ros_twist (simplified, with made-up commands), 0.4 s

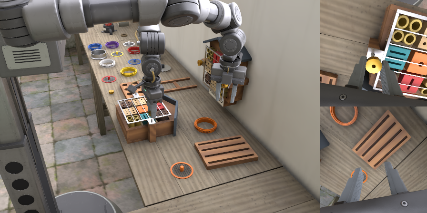R 661 -197 1049, 0 0 -100, 85 -52 0, 40. L 421 -69 940, 0 0 -100, -12 99 0, 26. Base. Camera 231 -1013 1585, 19 82 -54, 97 -23 0

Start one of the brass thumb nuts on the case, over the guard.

right_twist: {linear: {x: 0.000, y: 0.000, z: 0.000}, angular: {x: 0.00, y: 0.00, z: 0.00}}
right_gripper: {position: 0.040}
left_twist: {linear: {x: -0.001, y: -0.006, z: -0.019}, angular: {x: -0.01, y: -0.01, z: -0.02}}
left_gripper: {position: 0.000}
cmd_vel: {linear: {x: 0.000, y: 0.000}, angular: {z: 0.000}}
